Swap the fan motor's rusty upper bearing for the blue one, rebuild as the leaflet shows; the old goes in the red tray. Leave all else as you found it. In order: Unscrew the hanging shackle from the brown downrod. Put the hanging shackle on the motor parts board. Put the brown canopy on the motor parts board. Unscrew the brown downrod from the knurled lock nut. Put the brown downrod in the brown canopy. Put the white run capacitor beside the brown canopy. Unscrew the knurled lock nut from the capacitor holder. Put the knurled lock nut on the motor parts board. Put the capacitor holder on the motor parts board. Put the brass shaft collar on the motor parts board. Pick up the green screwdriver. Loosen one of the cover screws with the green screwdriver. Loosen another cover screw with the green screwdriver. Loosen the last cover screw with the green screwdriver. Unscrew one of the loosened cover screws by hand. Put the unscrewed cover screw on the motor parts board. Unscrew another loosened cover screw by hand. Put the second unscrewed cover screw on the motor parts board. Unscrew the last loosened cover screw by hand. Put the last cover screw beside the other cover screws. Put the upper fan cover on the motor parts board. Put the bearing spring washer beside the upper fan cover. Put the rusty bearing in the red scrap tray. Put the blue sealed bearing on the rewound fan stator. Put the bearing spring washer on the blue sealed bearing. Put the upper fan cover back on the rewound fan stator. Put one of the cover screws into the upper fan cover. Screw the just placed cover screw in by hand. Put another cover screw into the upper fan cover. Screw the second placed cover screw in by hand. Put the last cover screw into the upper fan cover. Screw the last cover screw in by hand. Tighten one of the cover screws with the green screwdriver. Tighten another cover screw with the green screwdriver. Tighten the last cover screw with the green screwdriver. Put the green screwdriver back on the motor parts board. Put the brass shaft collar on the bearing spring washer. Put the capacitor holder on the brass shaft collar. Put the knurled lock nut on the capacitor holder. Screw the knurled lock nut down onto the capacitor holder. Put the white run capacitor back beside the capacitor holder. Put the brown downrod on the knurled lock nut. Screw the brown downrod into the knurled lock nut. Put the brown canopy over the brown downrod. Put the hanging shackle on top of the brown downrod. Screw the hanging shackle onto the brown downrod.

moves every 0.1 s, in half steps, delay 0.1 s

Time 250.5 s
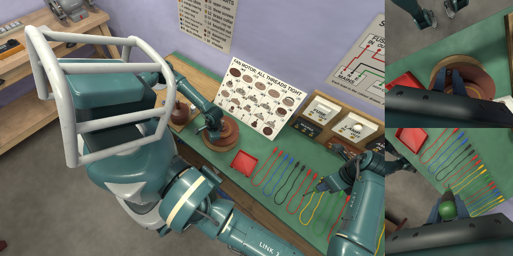C559 R614664292500600501594499534029e568619233 L522709364500600500509500600012e467636412

L500500500500436500500
L501500502500396500497
L501500502501388502500
L501500502501388502500
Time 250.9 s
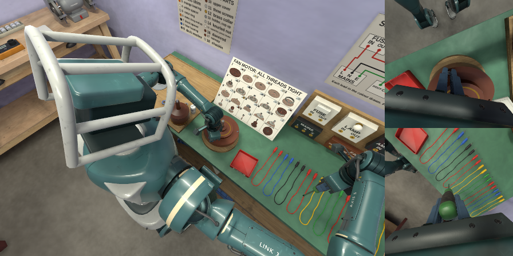C559 R614664292500600501594499534029e568619233 L522709364499600500450500586008e466638412

L501500502502386499500e493522499
L501500502502388499500
L499500503501388502500
L499500503501388502500
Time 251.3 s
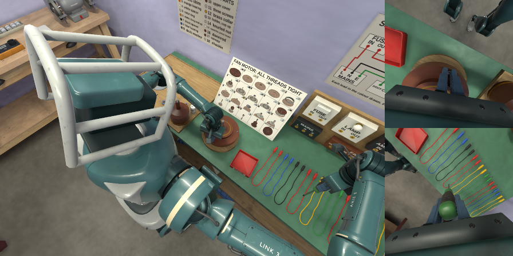C559 R614664292500600501594499534029e568618233 L522709364500600500405500530007e465642411

L499500503501388502500
L499500503502388499500
L499500503503388501500
L497500504501388502500
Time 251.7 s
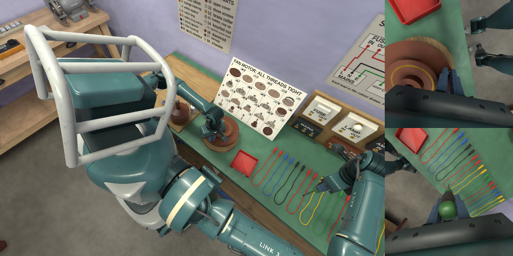C559 R614664292500600501594500534029e568618233 L523709364500600500413500450008e464646411

L497500504501386502500
L496500502500388500500
L496500502501386502500
L496500502501388502500
